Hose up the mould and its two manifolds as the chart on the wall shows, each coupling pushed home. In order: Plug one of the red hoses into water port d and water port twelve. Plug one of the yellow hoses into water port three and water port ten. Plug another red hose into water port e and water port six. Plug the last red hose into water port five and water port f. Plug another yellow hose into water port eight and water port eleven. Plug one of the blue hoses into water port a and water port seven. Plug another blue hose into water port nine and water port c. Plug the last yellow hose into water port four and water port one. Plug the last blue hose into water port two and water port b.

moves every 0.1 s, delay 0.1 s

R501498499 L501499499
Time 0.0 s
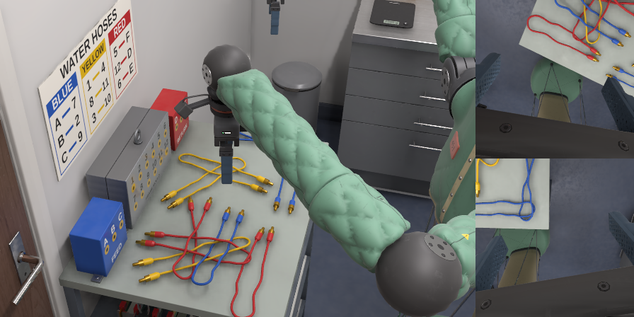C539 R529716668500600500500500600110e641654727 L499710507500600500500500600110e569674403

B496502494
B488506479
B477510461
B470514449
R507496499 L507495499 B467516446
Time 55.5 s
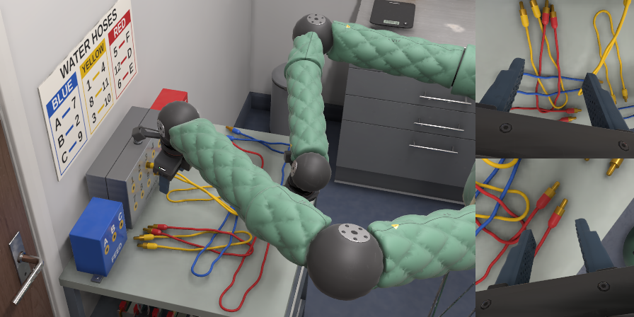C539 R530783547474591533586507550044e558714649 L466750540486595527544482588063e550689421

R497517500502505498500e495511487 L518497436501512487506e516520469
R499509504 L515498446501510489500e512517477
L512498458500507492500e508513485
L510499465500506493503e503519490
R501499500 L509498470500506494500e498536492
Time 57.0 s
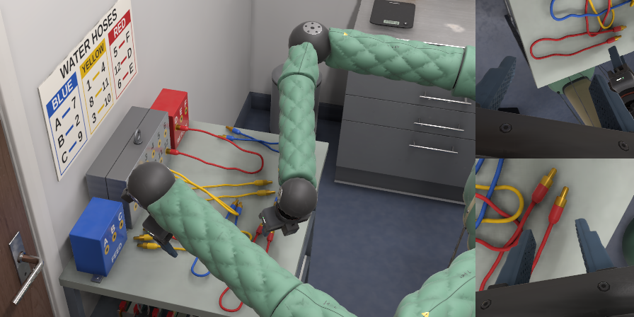C539 R528793543483589542592500538044e556714641 L477750494524593529558462572080e561715397

L502498503
R502498502
R502498501
hold
R500503502
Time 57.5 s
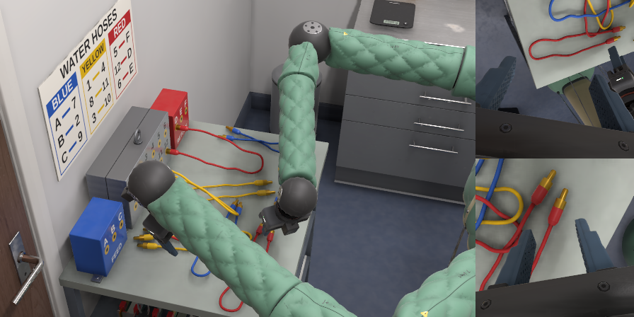C539 R528793543483589542592500538044e556714641 L477750495524593529558462572080e561715398

R498511507501500501500
R497520511
R496525513501500501500
R496523513
R498517510501500500500
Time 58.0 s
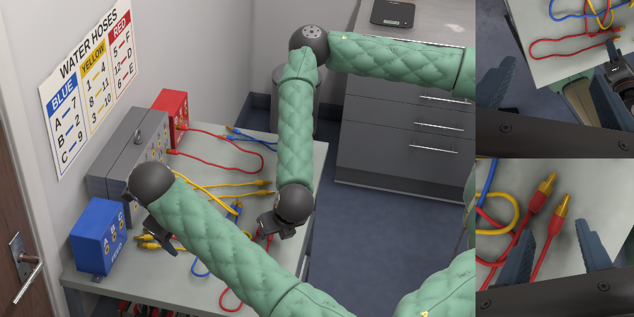C539 R526800546482588543592500538044e556719643 L477750495524593529558462572080e561715398

R499508505
hold
R501499501
R501499501500500500460
R501499502500500500460
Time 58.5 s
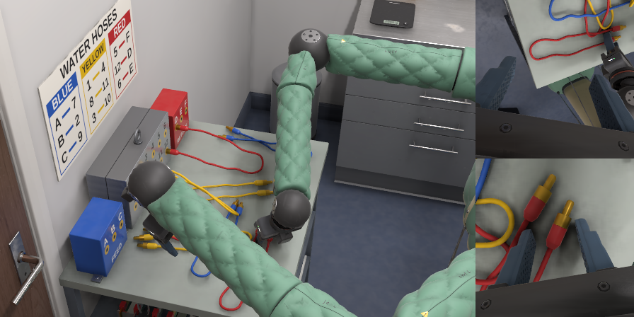C539 R525806549482588544592500538044e556721644 L477750495524593529558462572080e561715398

R501499501500501500460
R501499501500501500460
hold
hold
hold
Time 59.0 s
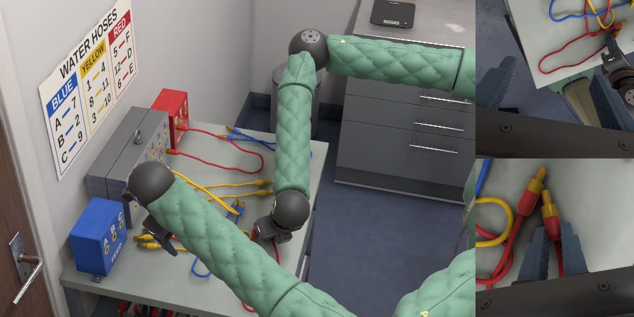C539 R525806549482588545593500538014e556722644 L477750495524593529558462572080e561715398

hold
hold
R501493501
R501487501
R501476500e500488498
R501465500500499500500e501481499
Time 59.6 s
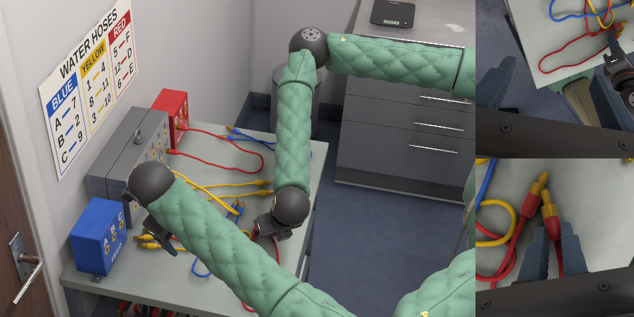C539 R525803550482588545593500538014e556721645 L477750495524593529558462572080e561715398

R497453499500497500500e502476499
R492445498501495501500e502472496
R483437496503492502500e502466491
R476436495505488502500e503463488
R469435493505485503500e504463486
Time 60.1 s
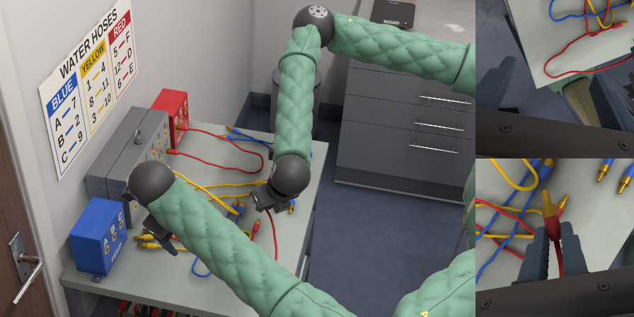C539 R519776548476586545588500547014e558704645 L477750495524593529558462572080e561715398

R467435493505484504500e505465487
R467434493505484504500e506465487
R469434493505485504500e507467487
R471433493504486505500e508469488
R471431493503486505500e508472489
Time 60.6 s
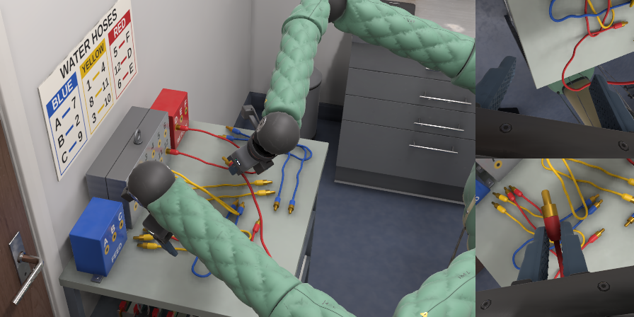C539 R501741544459580544572499570014e562683640 L477750495524593529558462572080e561715398

R473431493503486504500e508473488
R475431493503487504500e508476489
R476429494503488505500e508477488
R479431495502489505500e508478488
R483430496501491504500e508479486
